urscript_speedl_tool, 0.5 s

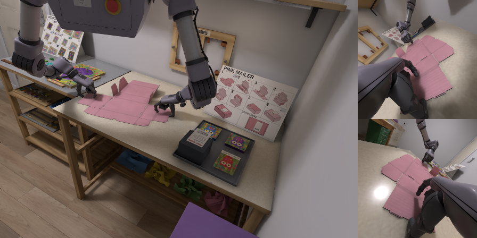R -7 665 1008, -16 99 5, -94 -17 31, 38, tips 15 10 114, 24 82 116, 5 44 74, -11 40 66, -27 38 60. L -455 665 1106, 17 99 -2, -98 17 11, 38, tips 16 -10 114, 24 -82 116, 5 -44 74, -11 -40 66, -27 -38 59. Base. Camera 676, 7 56 82, 99 -12 0

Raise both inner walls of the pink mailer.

speedl(in_tool([0.000, 0.008, -0.019, 0.00, 0.00, 0.00]), a=5) # right
rq_move(157) # right
set_thumb([0.000, 0.000, 0.000]) # right
set_index([0.000, 0.000, 0.000]) # right
set_middle([0.000, 0.000, 0.000]) # right
set_ring([0.000, 0.000, 0.000]) # right
set_little([0.000, 0.000, 0.000]) # right
speedl(in_tool([0.000, -0.009, -0.018, 0.00, 0.00, 0.00]), a=5) # left
rq_move(159) # left
set_thumb([-0.002, 0.000, 0.000]) # left
set_index([0.000, 0.000, 0.000]) # left
set_middle([0.000, 0.000, 0.000]) # left
set_ring([0.000, 0.000, 0.000]) # left
set_little([0.000, 0.000, 0.000]) # left
set_base([0.000, 0.000, 0.000])
